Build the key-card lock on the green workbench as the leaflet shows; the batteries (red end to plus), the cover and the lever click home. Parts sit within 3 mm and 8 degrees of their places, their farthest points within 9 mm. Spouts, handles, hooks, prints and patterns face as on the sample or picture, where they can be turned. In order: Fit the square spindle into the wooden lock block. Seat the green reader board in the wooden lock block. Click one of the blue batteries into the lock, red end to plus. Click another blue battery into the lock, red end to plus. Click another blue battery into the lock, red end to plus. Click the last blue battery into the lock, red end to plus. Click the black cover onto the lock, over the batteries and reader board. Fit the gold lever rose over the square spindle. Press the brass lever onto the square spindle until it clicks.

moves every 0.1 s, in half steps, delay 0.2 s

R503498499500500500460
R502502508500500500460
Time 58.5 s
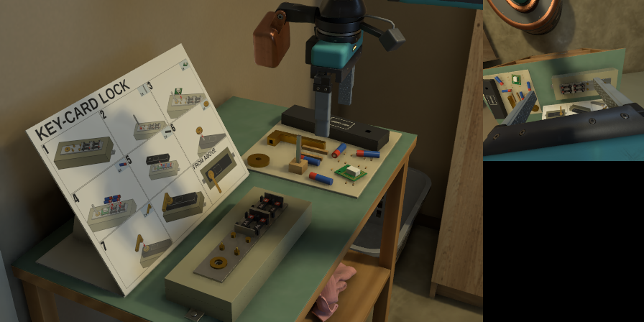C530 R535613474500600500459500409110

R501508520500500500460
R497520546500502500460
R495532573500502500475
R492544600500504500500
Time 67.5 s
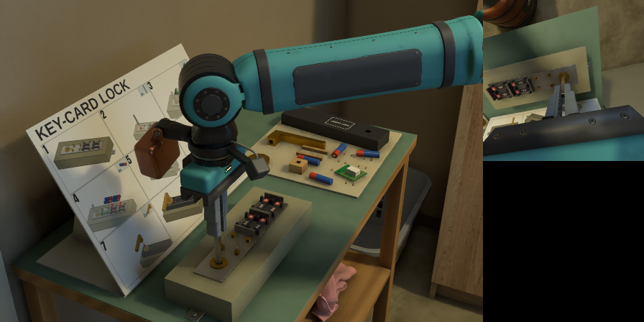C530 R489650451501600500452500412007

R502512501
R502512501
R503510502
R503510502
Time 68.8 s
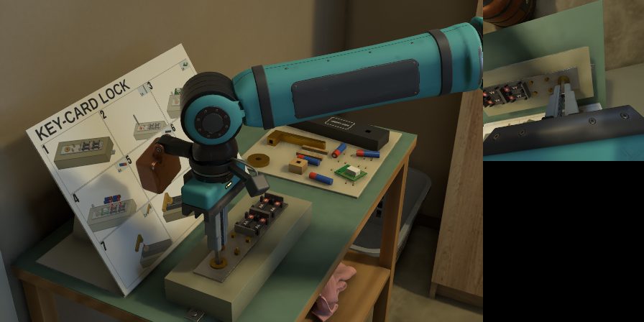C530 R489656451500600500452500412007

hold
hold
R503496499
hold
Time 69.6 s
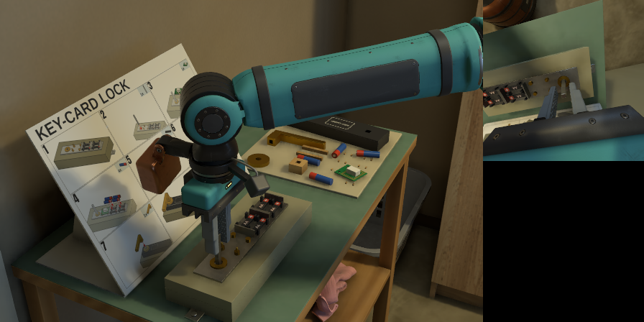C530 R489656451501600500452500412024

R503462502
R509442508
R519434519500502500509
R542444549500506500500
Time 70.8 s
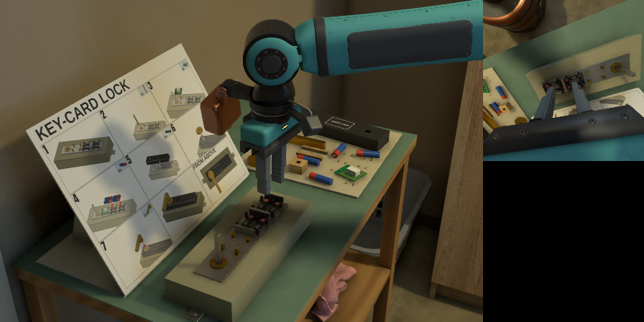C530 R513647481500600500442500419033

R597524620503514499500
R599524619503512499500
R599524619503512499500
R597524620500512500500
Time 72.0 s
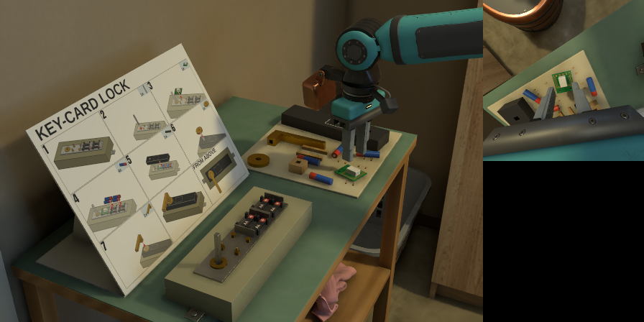C530 R556665533500600500427500431033

hold
hold
hold
R501498498
R499500497
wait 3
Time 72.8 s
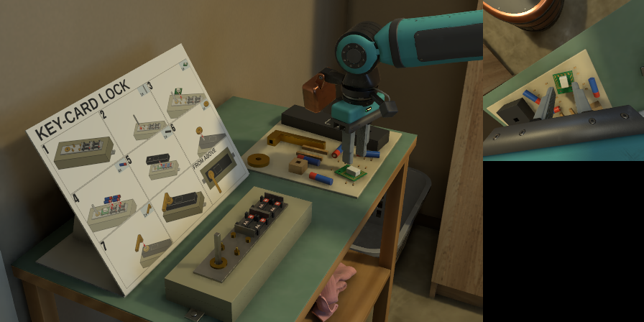C530 R556666534500600500427500431033

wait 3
R502504497499502502494
R502514497
R504526498
R504534498
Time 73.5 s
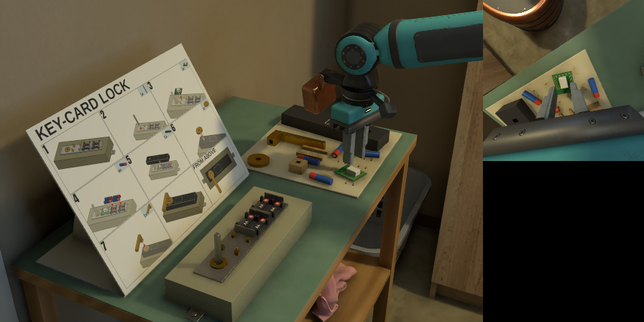C530 R555666534500600500427500432027

R501532498
R501524498
R501514498
hold
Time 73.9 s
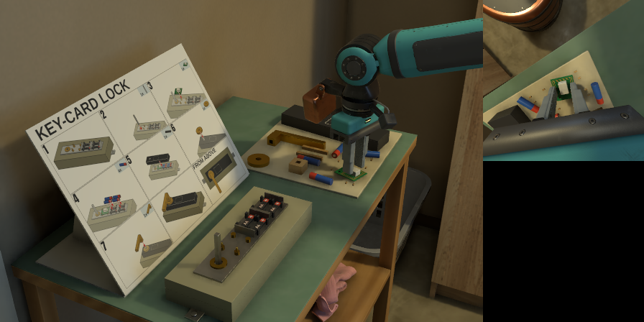C530 R556672533500600500427500432027

hold
hold
R503496499499500502473
hold
hold
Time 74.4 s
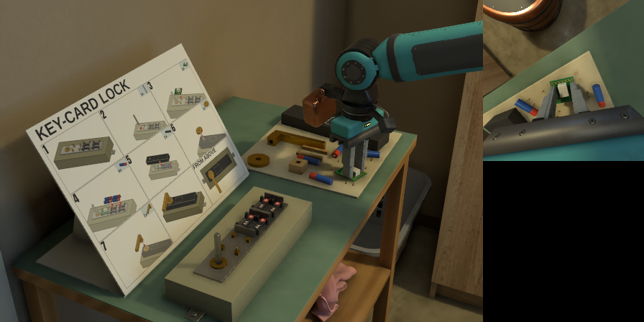C530 R556674533500600500427500432027

hold
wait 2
R501482498500498500500
R497462493500494500500
R479440474502478501500
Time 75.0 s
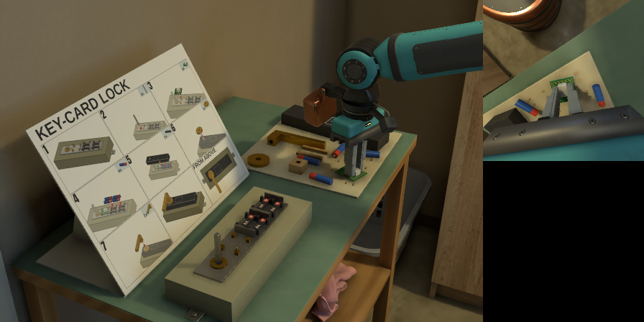C530 R556673533499600499427499432015

R457432448500462500500
R432436418500436500500
R416450398500418500500
R405464386500408500500
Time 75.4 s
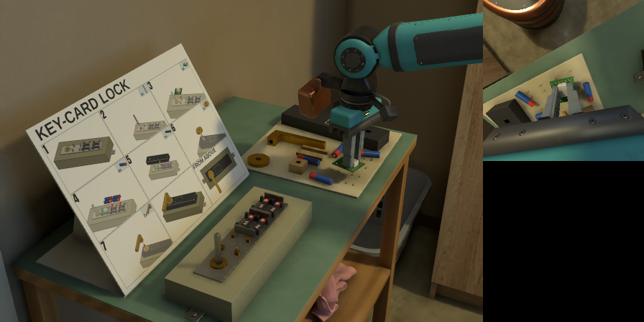C530 R553665530499600500435499424015

R399472380500406500500
R398478377498408499500
R398478377497408501500
R398480377497408501500
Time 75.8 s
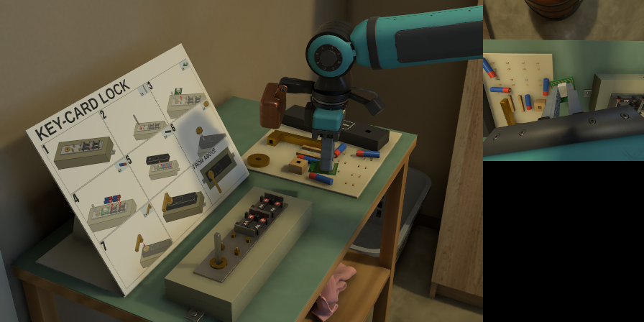C530 R537658512500600501481501402015

R397478376497408501500
R397480376497410501500
R397482379497412501500
R403494385499414502500
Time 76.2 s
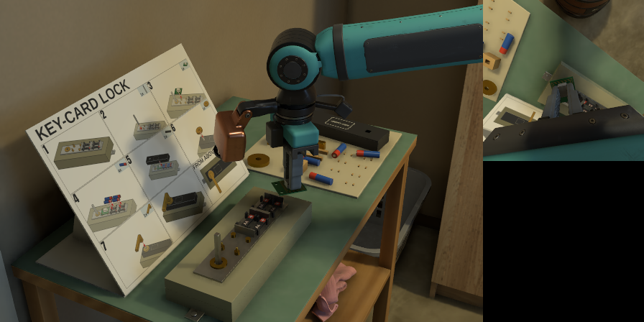C530 R519654490500600500536500407015

R413506396499420502500
R437522424499440502500
R463530454498462499500
R486524481498482499500
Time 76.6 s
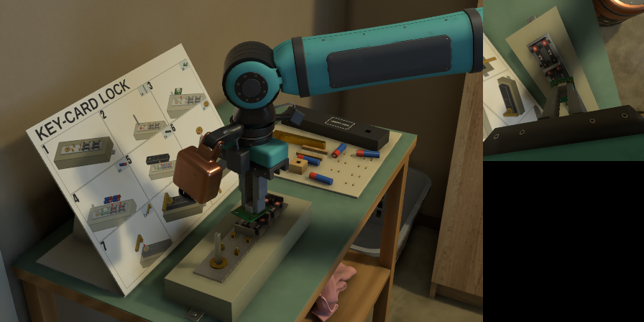C530 R502653470500600501578500437015

hold
R501500498499498502500
hold
hold
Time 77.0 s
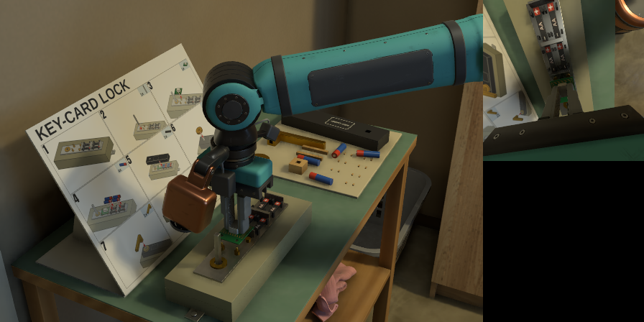C530 R497657464501600500587499452015

hold
hold
R503496502
R502496504
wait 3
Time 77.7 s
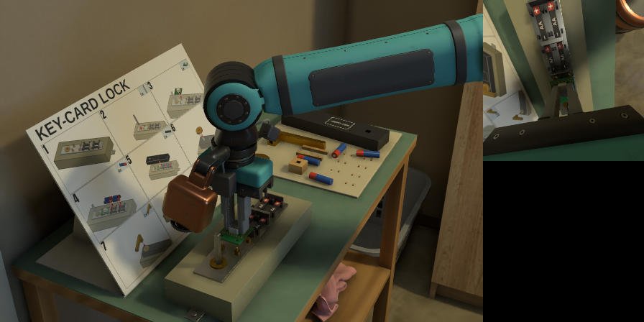C530 R497657464500600500588500452015

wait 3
R504500500
R504504500501500498500
R504508500503500499500
R502510501
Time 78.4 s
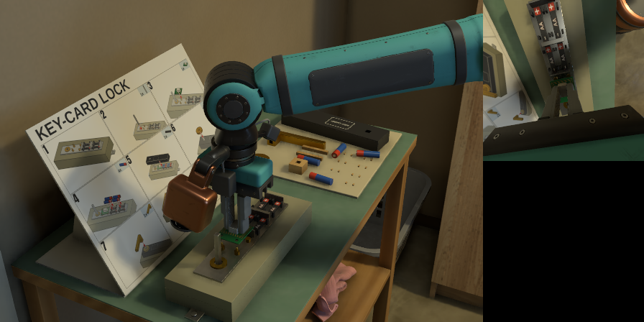C530 R497658464500600500587500452015

R502512501503500499500
R503512502
R503512502
R503512502
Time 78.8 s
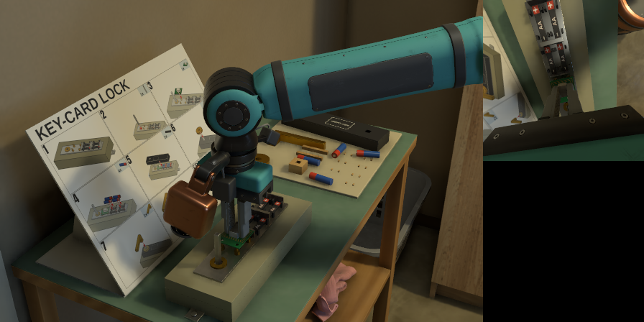C530 R497660464501600501587500452015

R502510501
hold
hold
R502500501500500500511
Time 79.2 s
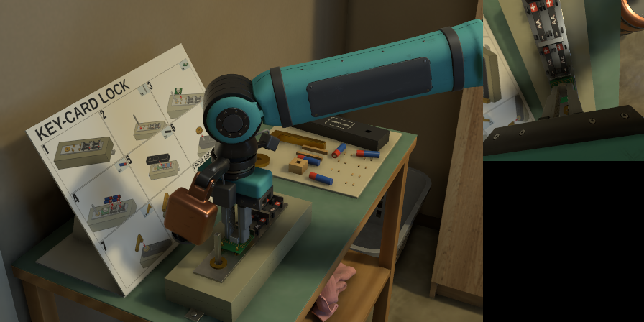C530 R497662464501600502587500452015

hold
hold
hold
hold
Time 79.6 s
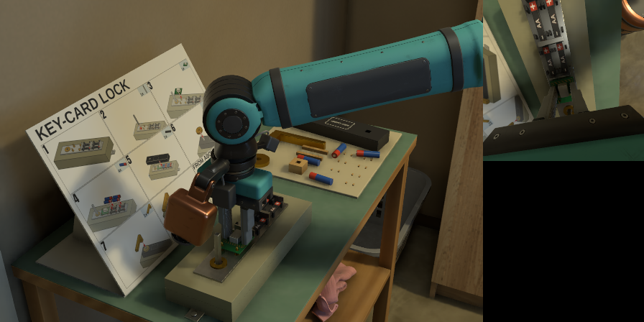C530 R497663464501600501587500452026

hold
R503480502500502500500
R507462504500504500500
R521446523500510500500
R539442547499518502503
R563454579499532502500
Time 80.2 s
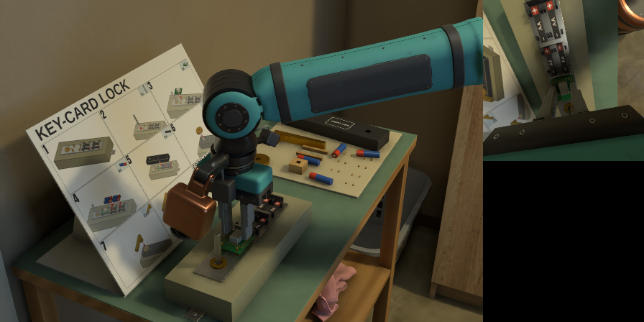C530 R497659464501600502587500450026

R582470601499544502500
R594492616500548500500
R597502620500548500500
R597508620500548500500
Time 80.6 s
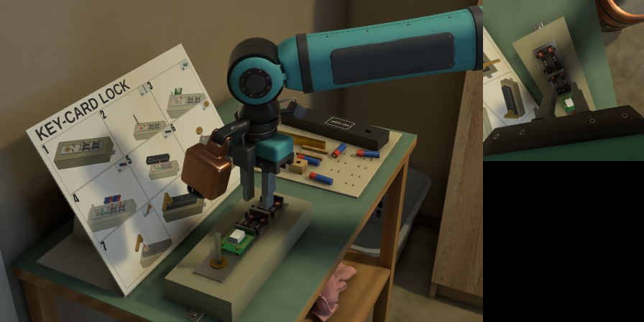C530 R508652478501600501575500434029

R597508620500548500500
R597510620500548500500
R598510621502548501500
R598510621503548499500
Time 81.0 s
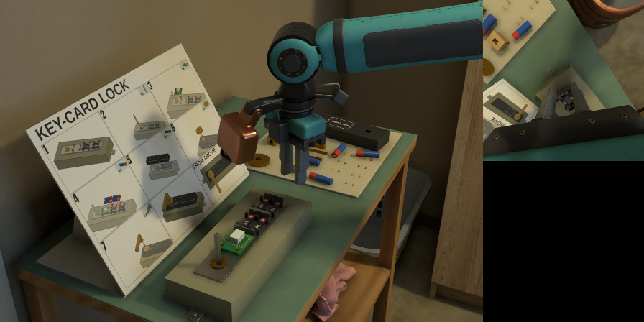C530 R524654499501600500553499415029

R597510620503548499500
R597510620501548498500
R597512620500546500500
R597512620502546501500
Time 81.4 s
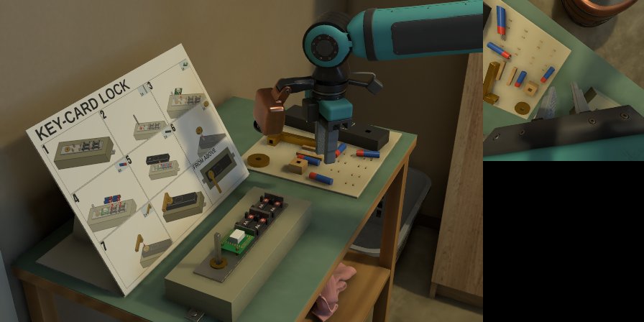C530 R541656520500600500526500404029

R595516619502544501500
R590524611503542499500
R581534600501538498500
R559540571501528498500
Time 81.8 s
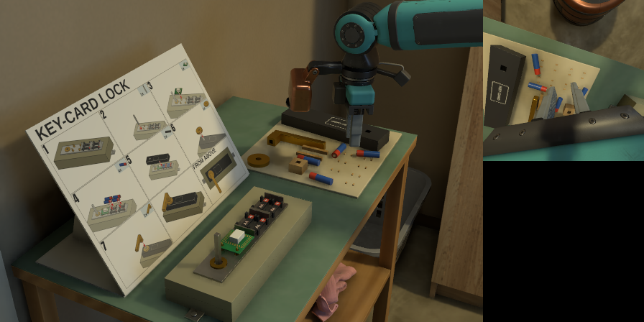C530 R557658541499600499499499400029

R535538542503518499500
R514526516503508499500
hold
hold
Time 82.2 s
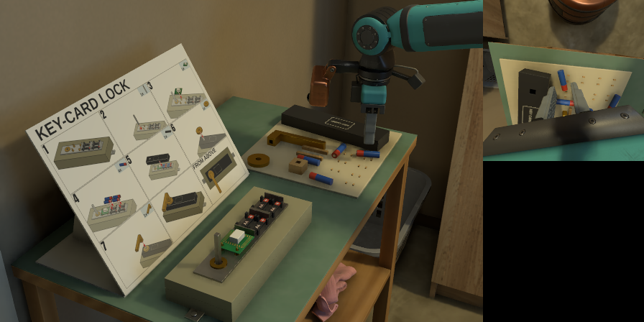C530 R566665552500600499482499402029

hold
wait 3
R500498496
hold
hold
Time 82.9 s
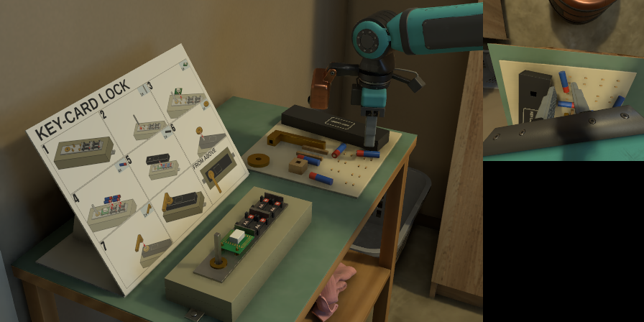C530 R567666553500600500482500402029

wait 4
R501506498500502500494
R501516498
R501528498
R501536498
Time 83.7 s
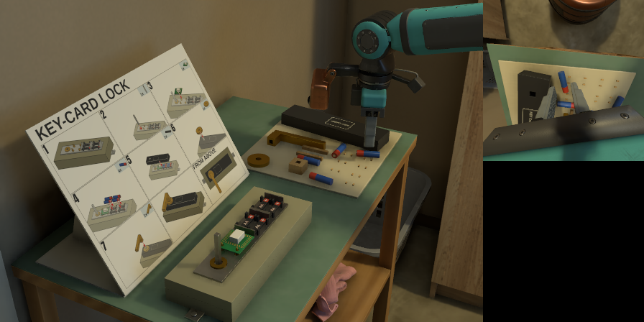C530 R566666552500600500482500402029

R501534498
R501526498
hold
hold
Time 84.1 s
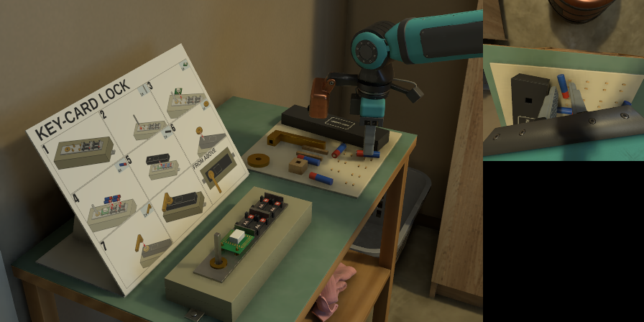C530 R566672552500600500481500402023

R501500498
R501500498500500500477
hold
hold
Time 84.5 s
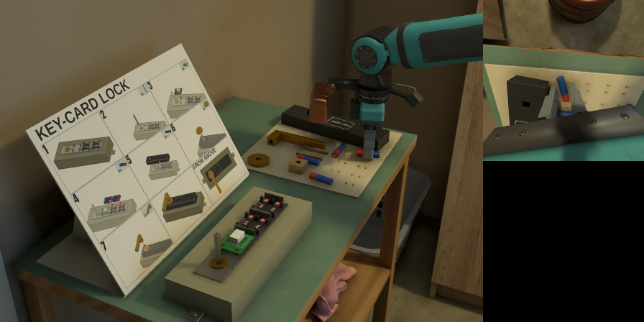C530 R566674552500600500481500402023

hold
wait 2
R501482498500502500500
R498464496500506500500
R482442476500516500500
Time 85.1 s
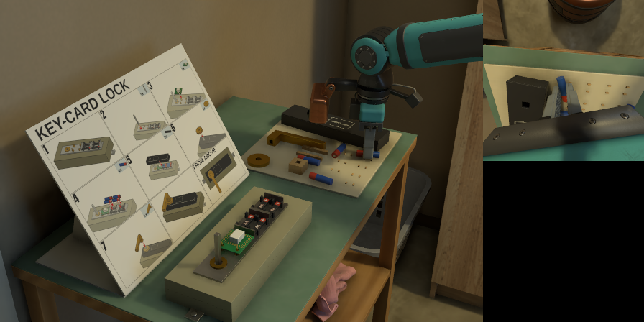C530 R566674552500600500481500402013

R461432453500532500500
R435438424502554501500
R417450403500574500500
R407466390500582500500
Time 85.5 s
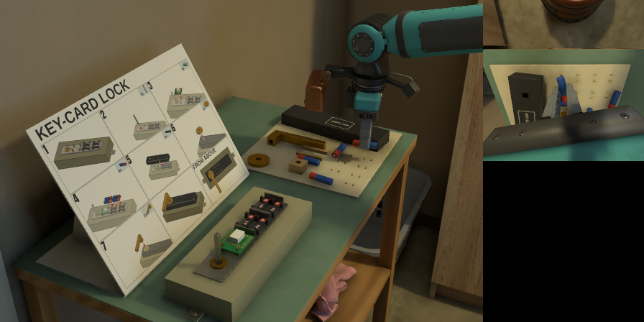C530 R562665548500600500469500405013

R403474385500582500500
R401480384499580502500
R401482384499580502500
R400482385499580502500
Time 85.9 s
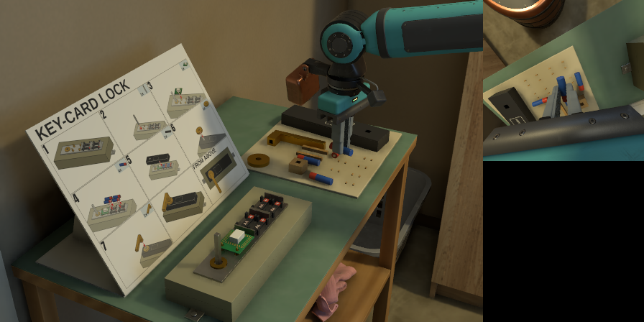C530 R546659529501600501428501430013

R400482385499582502500
R399484384499580502500
R401482384497580501500
R401484384497578501500
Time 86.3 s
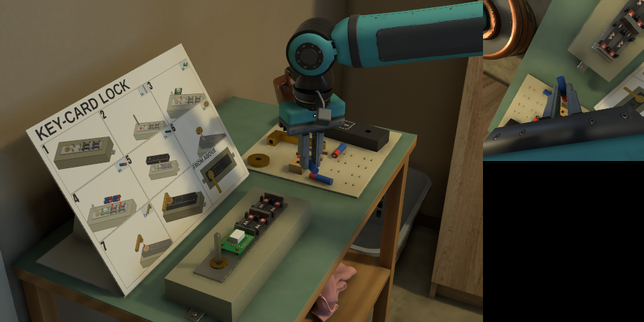C530 R529656509500600501404500472013

R402488387497578501500
R406498391500576500500
R414512401500568500500
R439524429500552500500
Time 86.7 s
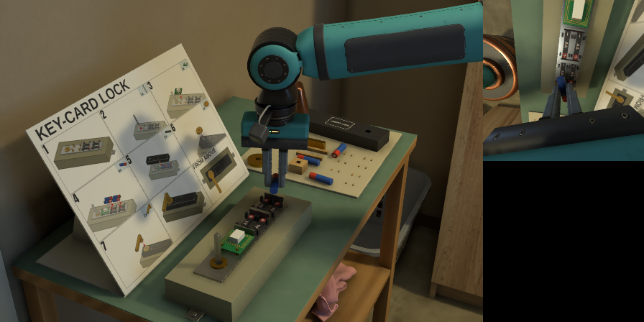C530 R511654489500600500402500520013

R465528458497532501500
R488520485497516501500
R497508498
hold
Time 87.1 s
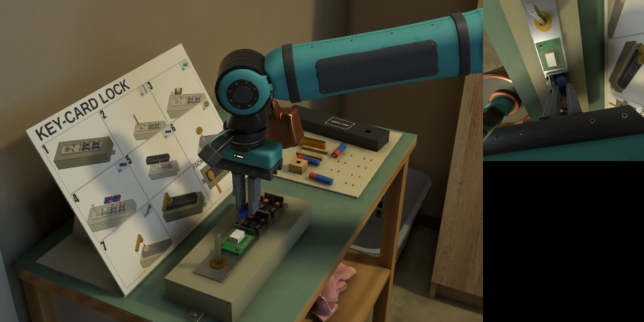C530 R501658477501600500412500547013

R502500501
hold
hold
hold
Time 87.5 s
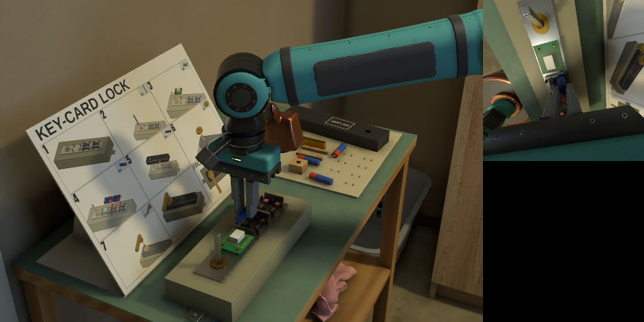C530 R500659477501600500413501549013

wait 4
R503496502
R505496503
hold
hold
hold
R502504501
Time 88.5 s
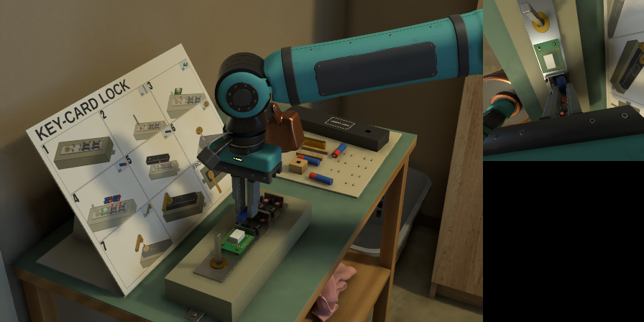C530 R501659477500600500413501549013

R503512502
R503518502
R503518502
R502516501
R503516502
